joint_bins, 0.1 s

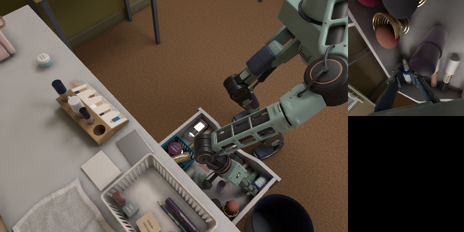R joints -53 99 -53 66 -79 -89 -45, 414 349 33, -47 43 -77, 26 -77 -58, 19. Torso joints 301. Base. Camera 717 458 921, -17 -47 -86, -92 38 -3

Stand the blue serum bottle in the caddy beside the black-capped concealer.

128 126 127 130 127 127 128 21 128 128 128 128
